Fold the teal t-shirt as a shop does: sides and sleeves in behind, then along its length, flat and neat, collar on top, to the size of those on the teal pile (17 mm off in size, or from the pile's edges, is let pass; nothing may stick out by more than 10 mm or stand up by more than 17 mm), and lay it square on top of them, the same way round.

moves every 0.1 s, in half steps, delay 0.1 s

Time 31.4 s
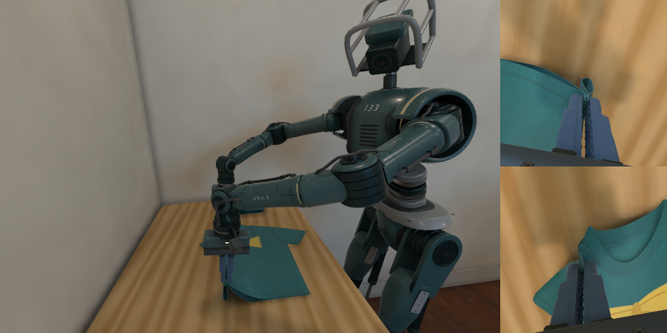C514 R467610497490599499599510509004e528536544 L478610399490599499401490492005e549539366

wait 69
R499494498499500503500 L498492501501500502500
R497486499497500504500 L497484502500500504500
R496480500498502505500e501484511 L494480501501500506500
R495480498498500505500e499482507 L493480499501500506500
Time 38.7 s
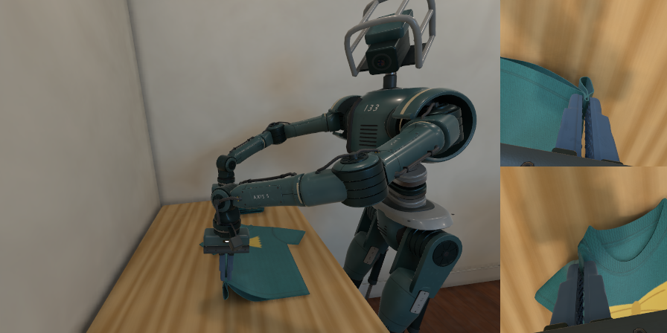C514 R467608497489599499599511509004e528535545 L478609399488599499401488492005e549538366

R494480497498500505500 L495480498498500505500
R493480499498500505500 L493478499498500505500
R491476500499500507500 L493476499498500505500
R491476500499500507500 L493476499499500507500
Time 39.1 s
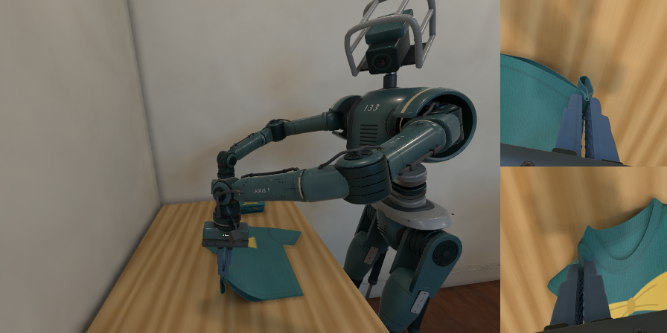C514 R466604496484599498598516508004e528532547 L476604399484599499402484492005e549536364

R493476499499500507500 L493476499499500507500e502482492
R492474498499500507500 L490474499499500507500
R490472499499500507500 L490472499499500507500
R488472500499500507500 L490472499499500507500
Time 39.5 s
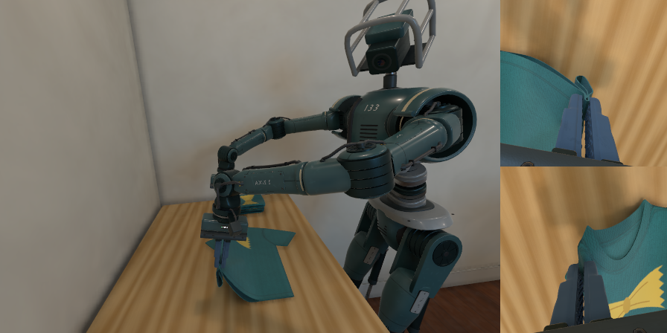C514 R464599496479598497597521508004e529530549 L474599399479598498403479492005e550533363

R488472500500500509500 L487472498499500507500
R488472500499500510500 L487472498499500510500
R487472498499500510500 L487470498499500510500
R487472498499500510500 L487470498499500510500
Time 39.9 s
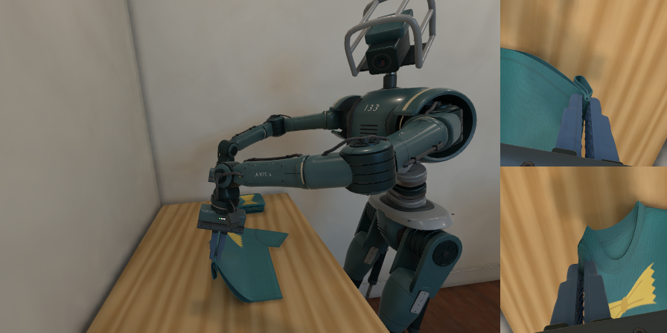C514 R461592496473596497596527508004e529527550 L472593399473596498404473492005e551531361

R486470499499500510500 L486470499499500510500
R486468499499500510500 L486470499499500510500
R485468497499500510500 L486468499499500510500
R483470498499500510500 L486468499499500510500
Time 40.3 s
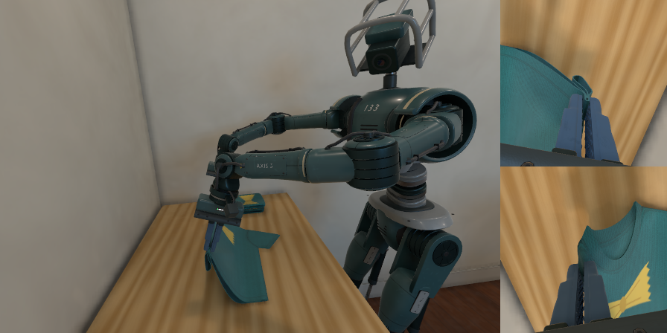C514 R459586496466594496594534508004e529525551 L469586398466594497406466492005e551528360

R484470500499500510500e499482503 L483470498499500510500
R483468498500500512500 L483470498499500510500
R481468499500500512500 L483468498500500512500
R481470499500500512500 L480468497500500512500
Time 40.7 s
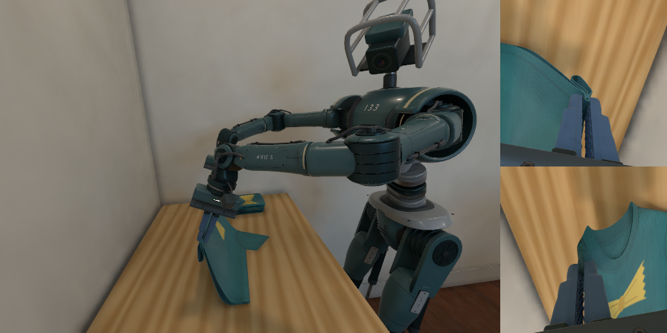C514 R455579495459591495591541508004e530521552 L465579398459591496409459493005e551526360

R480470497498500513500 L480470497500500512500
R480470497498500513500 L480470497498500513500
R478470498500500512500 L480470497498500513500
R477470496500500512500 L478468498498500513500
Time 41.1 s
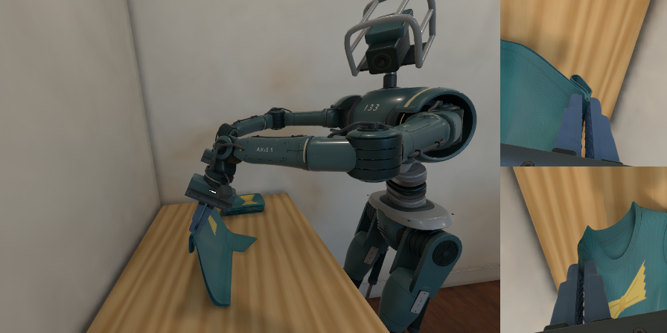C514 R451573495451587494587549507004e530520552 L461573398451587495413451493005e551525360

R477470496498500513500 L477470496498500513500
R476470497499500514500 L477470496500500512500e497486502
R477470499498500513500 L478470498500500512500
R478472498500500512500 L478472498500500512500
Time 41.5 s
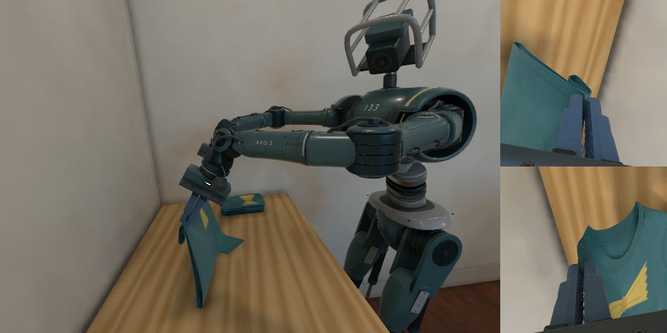C514 R446566494443582494582557507004e530518552 L456566397443582495418443493005e551522360

R478472498500500512500 L477474496499500510495
R477472496499500510500 L477472496499500510500
R477472496499500510500 L478472498499500510500
R477474496499500510500 L478474498499500510500
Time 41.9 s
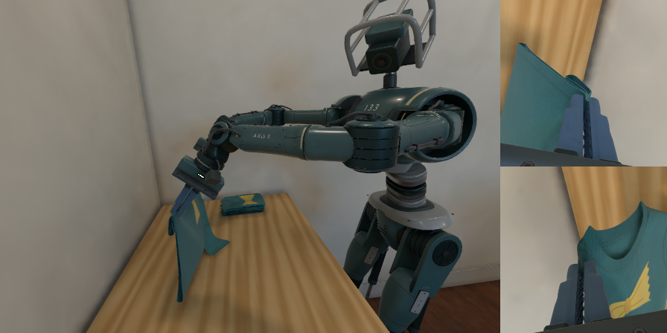C514 R441560494437577493577563506004e529517551 L452560396437577494423437494004e550521361

R479474496499500510500e498488492 L478474498499500510500
R478474498499500510500e498486492 L480474497499500510500
R478476498499500510500 L480474497499500510500
R481478499499500507500 L480476497498500508500
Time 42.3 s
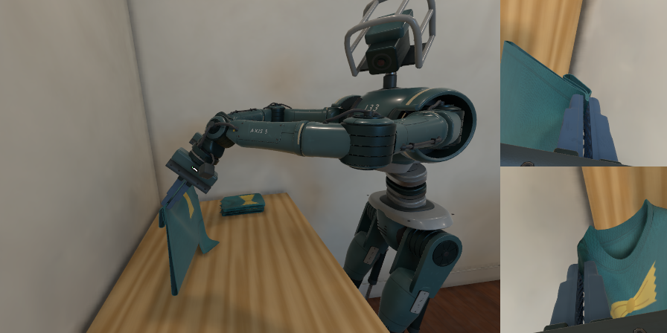C514 R436554493432573492572569506004e529515549 L447554396432573494428431494004e549520362

R480476497499500507500 L480478497499500507500
R480476497499500507500 L480478497499500507500
R480478497499500507500 L480478497499500507500
R481480499499500507500 L481480499499500507500
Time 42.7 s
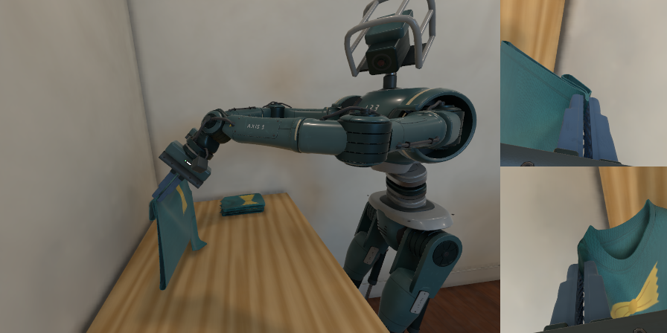C514 R432549493428569492569573505004e528514547 L443549396428569493432427495004e548519364

R481482499499500507500 L483480498499500507500
R483482498499500507500 L483480498498500505500
R485482497 L485482497498500505500
R485484497500500504500 L486484499
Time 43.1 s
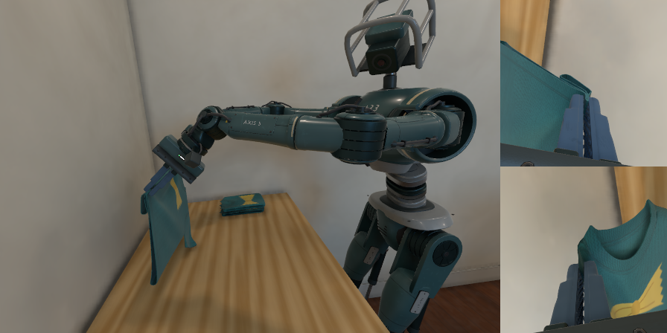C514 R428545493425565492565576505004e528513545 L439545395424565493435424495003e547518366

R484484500500500504500 L486484499500500504500
R486486499498500505500 L486486499500500504500
R487486498 L487488498500500504500
R488488500500500504500 L489490497
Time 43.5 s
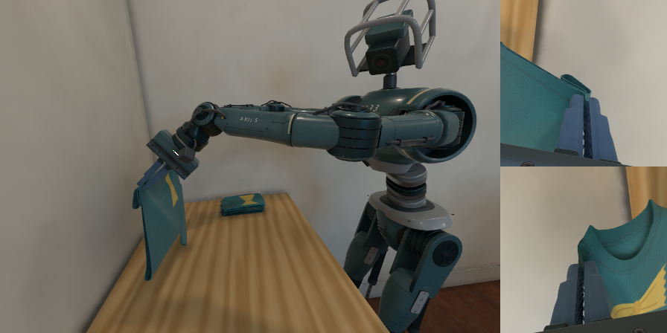C514 R425542492423563491563578505004e527513543 L435542395422563493437422496003e546517368

R493492499 L493494499499500503500
hold
L500500500
hold
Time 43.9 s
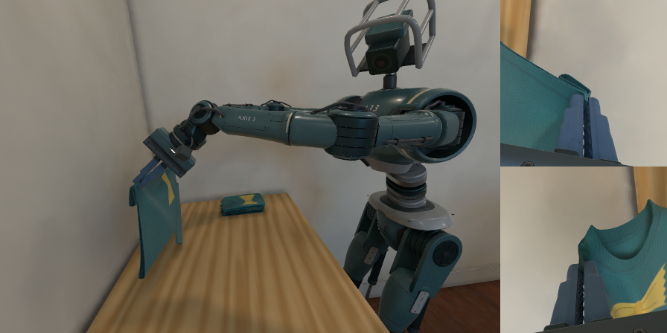C514 R423540492422561491561579505004e527512541 L434540395421561493439421496003e545517369

hold
hold
hold
hold
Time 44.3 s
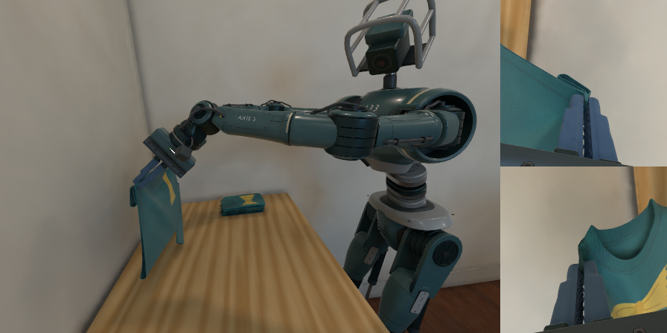C514 R423540492421561491561579505004e527512541 L434540395421561493439421496003e545517369

hold
hold
hold
hold
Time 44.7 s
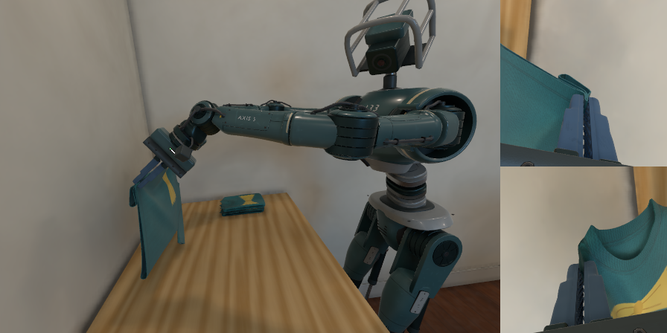C514 R423540492422561491561579505004e527512541 L434540395421561493439421496003e545517369

hold
hold
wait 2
R508502502 L509502500500498500500
R518506504502502499500 L519506501e511494483
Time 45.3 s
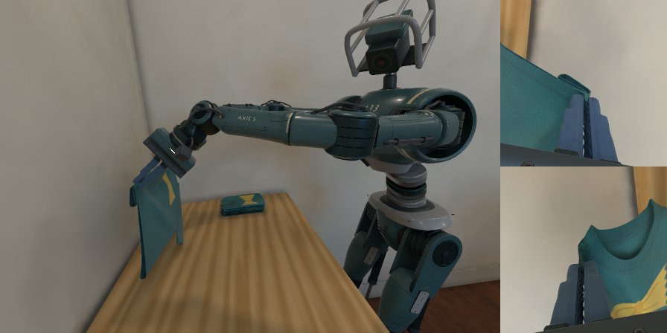C514 R423540492422561491561579505004e527512541 L434540395421561493439421496003e545517369

R523508505 L523508501
R524508503 L523506501
R524512503 L524512503
R525512504 L527512503
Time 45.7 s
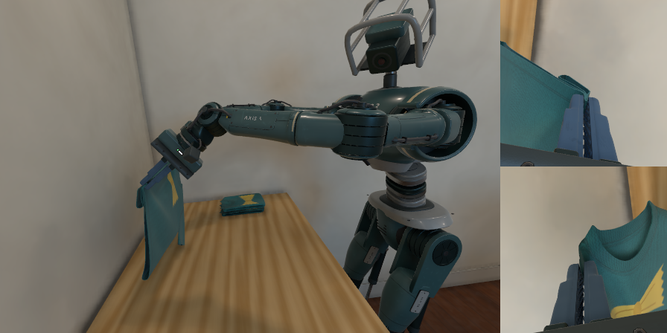C514 R428541493422562492562579505004e528512546 L438542395421561492439421495003e548516365

R528512505 L527510503
R530512504 L529510502
R530512504 L529512502
R531514503 L529514502
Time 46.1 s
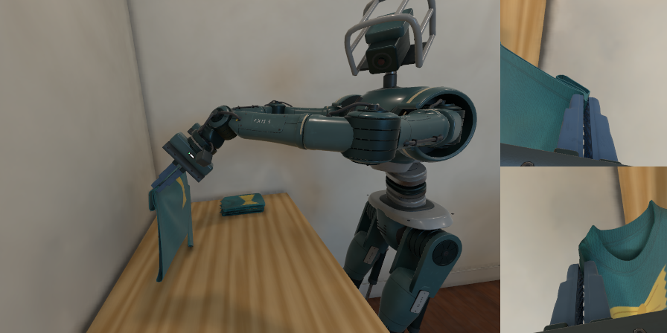C514 R434544493422562492562579505004e530513551 L444544396422562492439421495003e551518360

R531516503 L531516503
R531518503499500498500 L532518505499500498500
R532520505e513498523 L531520503
R534520504499500498500 L531520503e515500485
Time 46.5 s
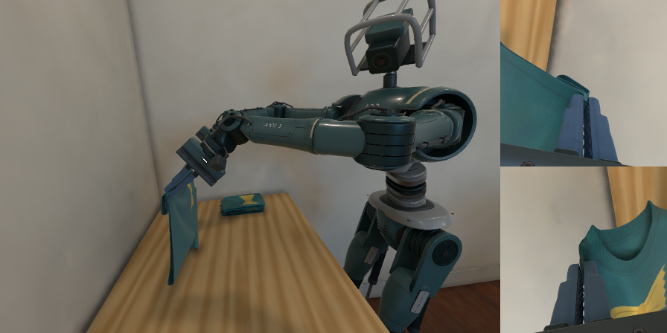C514 R440548494422562492562578505004e532514556 L451548396422562492438422495003e554519356

R534520504501500497500 L533522502501500497500e515500482
R534520504501500497500 L534520504
R537524505501500497500 L536524503501500497500
R537530505 L537528505
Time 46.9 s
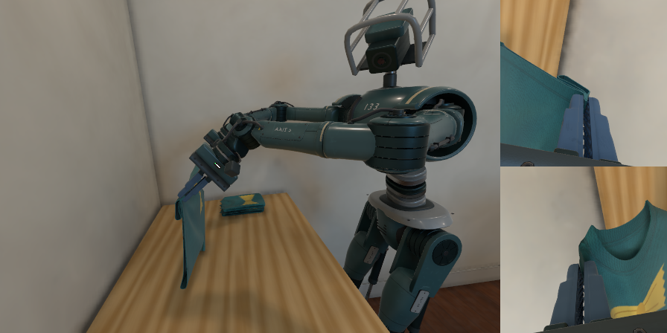C514 R448552495423563492563577505004e534513560 L458552397423563492437423495003e558520352

R535524506501500497500 L537524505
R537524505 L536524503499500498500
R539524504499500498500 L536526503
R539528504 L537528505501498497500
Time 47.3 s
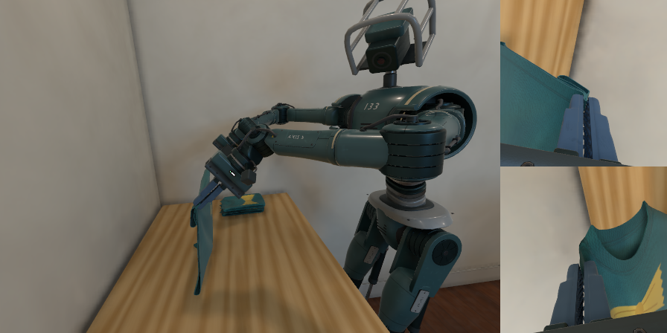C514 R456558496424565492565576505004e536516564 L467558398424564492436423495003e561523349

R537528505501500497500 L537528505
R537528505 L537528505499500498500
R539528504 L539528504
R539530504499500498500 L539528504501500497500
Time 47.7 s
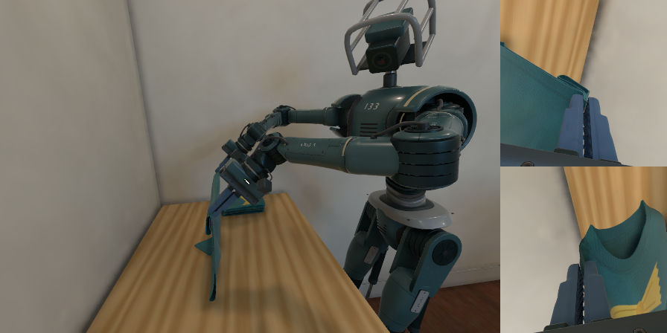C514 R464564496425566492566575505004e539518568 L475564399425566492435425495003e565525346

R540528505 L539530504
R540530505 L539530504
R539530504501500497500 L539532504499500498500e515506490
R539530504 L537532505
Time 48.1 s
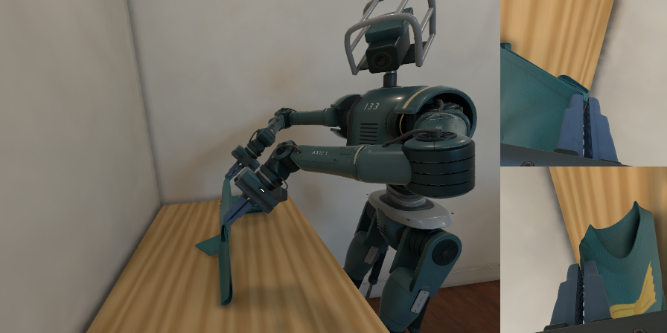C514 R473570497426567492566575505004e541522571 L483570400426567492434425494003e569528344

R537532505 L537530505
R537532505 L539532504501500497500
R539532504501500497500e506508506 L539532504
R539530504 L539534504
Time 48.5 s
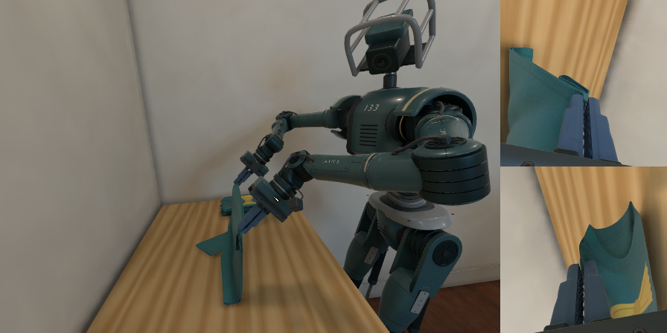C514 R481577498427568492567574505004e543525573 L492577400427568492433426494003e572530342

R537530505 L536534503499500498500
R539532504499500498500 L537534505501500497500
R540534505 L537534505501500497500
R537532505501500497500 L537532505
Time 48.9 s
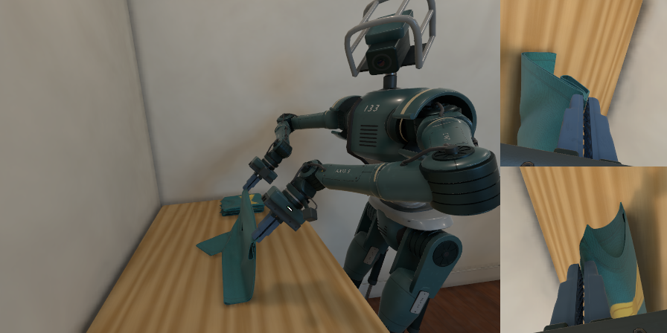C514 R489584499428569492569573505004e544528575 L500585401428569492431427494003e575533341

R536532503 L536532503
R536532503 L536532503499500498500
R537532505 L537534505e508510498
R535532506499502498500 L537532505e508508498
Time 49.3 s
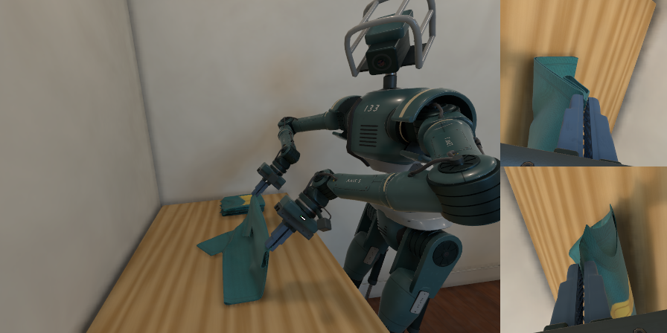C514 R498591500429570493569572506004e546532576 L508592402429570492431428494003e578536340

R534532504 L534532504
R534530504 L534534504501500497500
R534530504 L533532502
R534532504 L533530502
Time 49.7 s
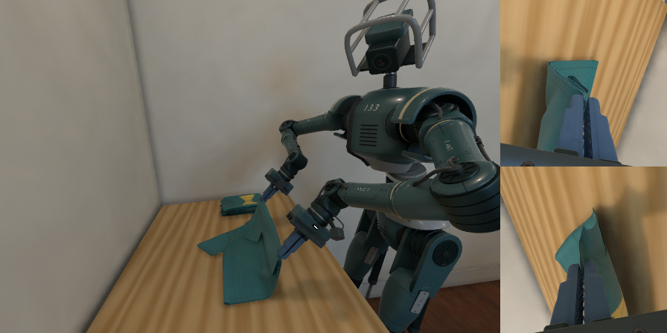C514 R505598501429570493570571505004e548537576 L516599403429570492430429494003e579539340

R531530503499500498500 L531530503
R531528503e502512499 L531530503
R531528503 L531530503
R529528502 L531530503
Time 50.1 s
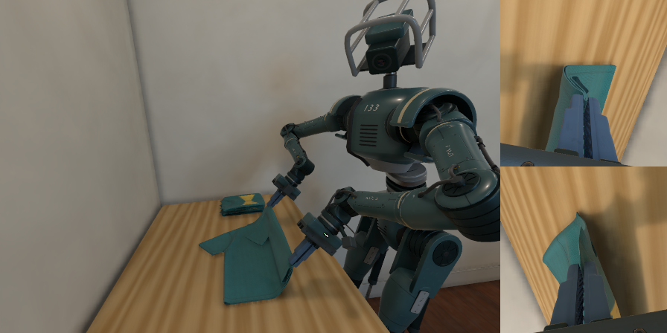C514 R512605502430571493571571505004e549541576 L523605404430571492430429494003e582543340

R530528504 L530528504
R530528504 L530528504
R529526502 L527526503
R527526503 L527528503
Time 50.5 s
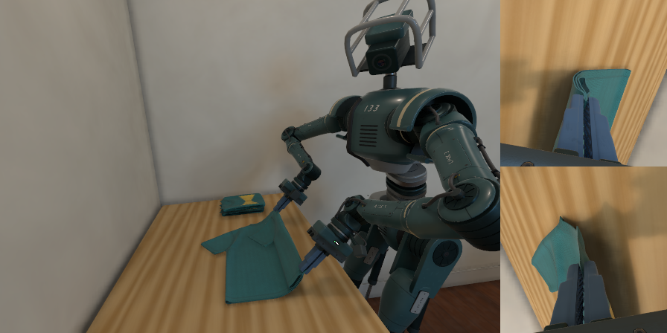C514 R519611502430571493570571505004e550545576 L529611404430571492430429494003e584547340

R524524503 L527526503
R524522503 L526524502
R526522502 L524524503e500510504
R524522503 L524522503
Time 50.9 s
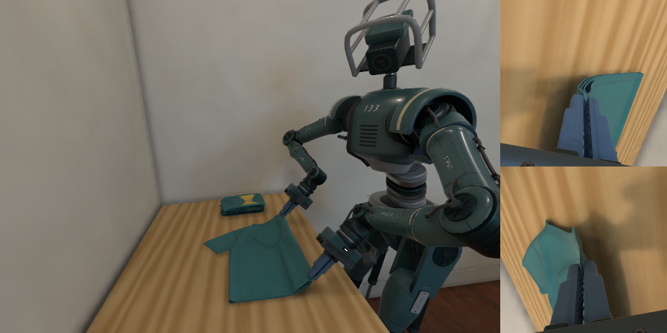C514 R524617503430571493571571505004e551549575 L535617405430571492430429494003e585550341

R523520504 L523518504
R523516504 L524518503
R523514504 L524516503
R522514502 L522514502
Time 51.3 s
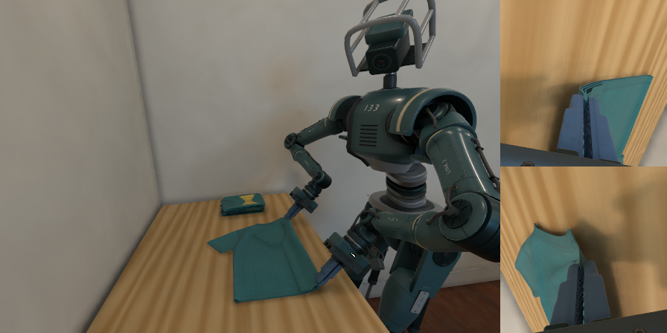C514 R530621503430571493570571505004e553553575 L540621405430571492430429494003e586552341

R522512502 L520512503
R519510501 L517510502
R510506501 L512506500500502500500
hold
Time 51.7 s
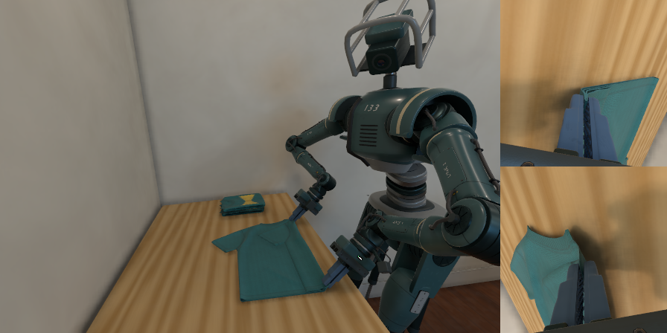C514 R534624504430571493570571505004e554555574 L545624406430571492430429494003e587555342

L500500500
hold
hold
hold
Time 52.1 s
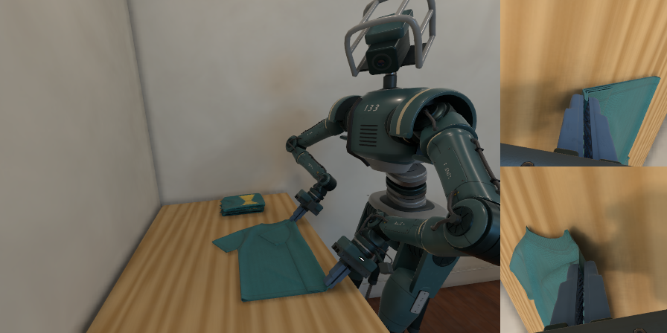C514 R535624504430571493571571506004e555556574 L545624406430571493430429494003e588554342

hold
R500498500500500500510 L500498500500500500510
R500498500500500500512 L498498501500500500512
R497496499e495494498 L497498499
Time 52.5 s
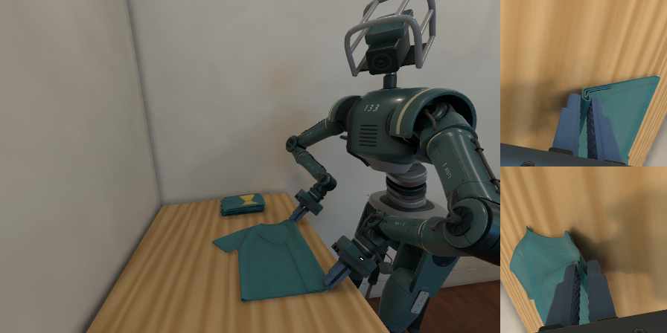C514 R535624504430571493571571506014e555555574 L545624406430571493429429494013e588554342

R497496499500500500504e493492499 L497496499500500500504
L497496499
R500496500 L500496500
R505490502501500497500 L505492502499500498500
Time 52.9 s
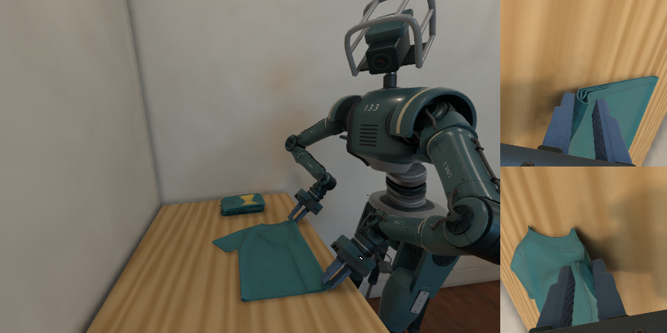C514 R534623504430571493571571506020e554555574 L545623406430571493429429494020e587554342

R510484501500500496504 L512486500500500496504
R514480501501500493500 L516478500501500493500
R517474502501500490508 L517472502500500491508
R510470501501500490500 L510470501500500488500
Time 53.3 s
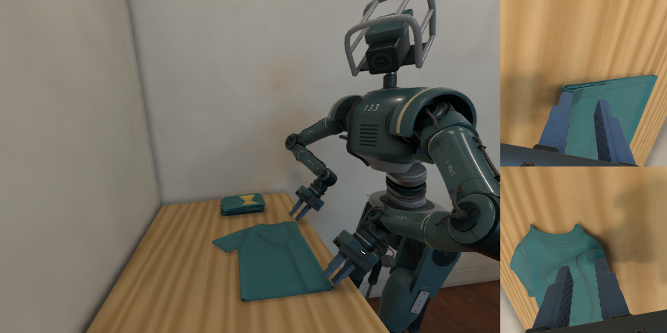C514 R537619504433574493574567506028e554553575 L547620406433573493427432494028e588552341

R501468502502500487510 L500470500502498487510
R496466500503500485500 L496474500502498487500
R493470499501500486500 L496484500
R495484498 L497494499501500497500
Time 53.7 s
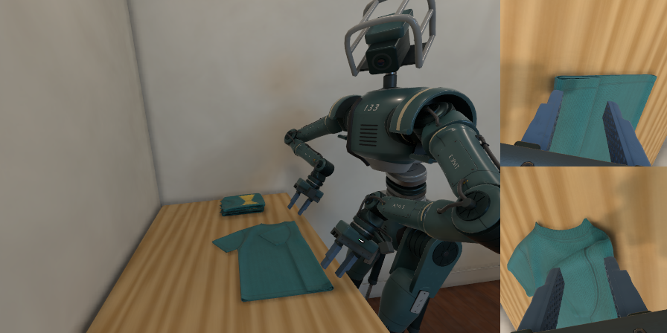C514 R537612504441580494580560507042e554548578 L548614406439579493421439493042e588548339

R499494498501500497500
L500500500
hold
R498500501500500500507 L498500501499500498507
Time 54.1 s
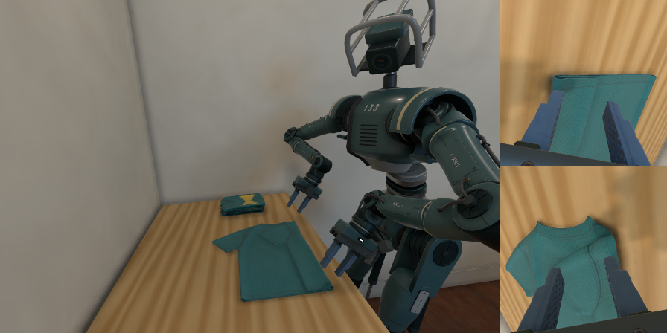C514 R537611504443582494581558507042e553546578 L548613406440579493421439493042e588547339

R490494499500500496500 L488494500501502493500
R478486498500500491513 L477484496500502488516
R470478499502500487500 L469476494501500486500e482468496
R467474498504500486510 L464472497504500482511
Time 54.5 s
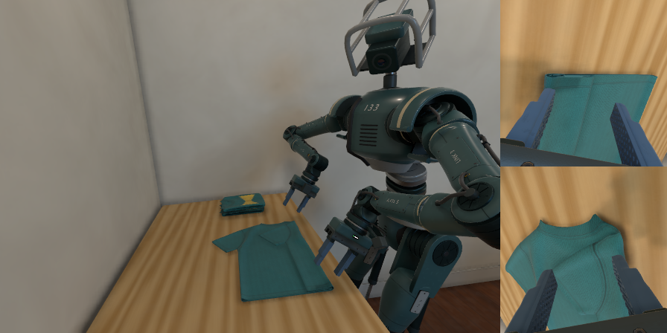C514 R534609504446584494584554507057e553544578 L544611406444583494417444494058e587545338

R464472497503498485500e484456500 L461468496503500480500
R461468496502498483511 L459464495502500478511
R459464495503500480500 L459462495504498477500
R457464496503500480512 L457458496504498477511
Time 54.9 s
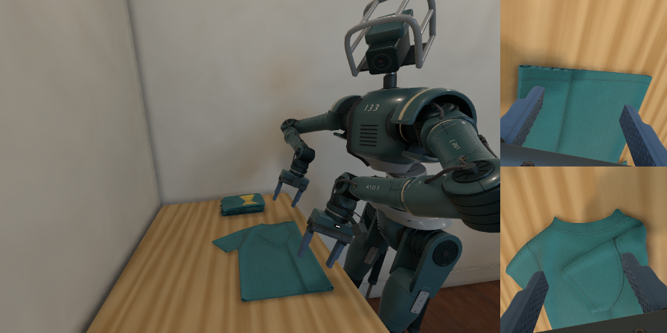C514 R525602503457590495590543508076e549535578 L536604405457590495410457493077e582538338

R457460496503500480500 L459454495503500476500
R459458495504500477512 L459452495503500476511
R460456495504500477500 L460450497504500477500
R460456495504500477508 L461450496503500480507
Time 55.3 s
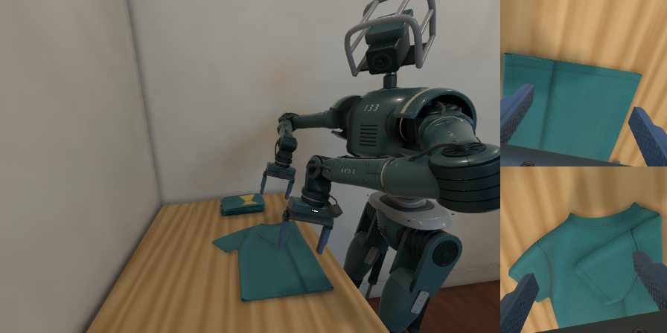C514 R516592502472596497596528509096e546527576 L526594404473596497404473492097e576532340

R460456495504500477500 L461450496503500480500
R459458493503500480503 L461454496504500482504
R458464494502502483500 L461460496502500483500
R460470495502502483500 L461466496501500486500e468476520
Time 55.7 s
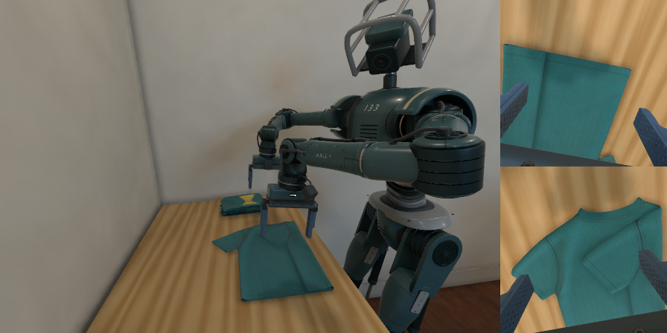C514 R507583500487599498599513509107e542522572 L518583403487599499401487492107e570527343

R461472496501500486500 L461470496501500486500e467478523
R464476497501500490503 L461474496500500488503e472490520
R466480496502500492500 L466480496501500490500
R471486498502500492500 L472484495501498493500
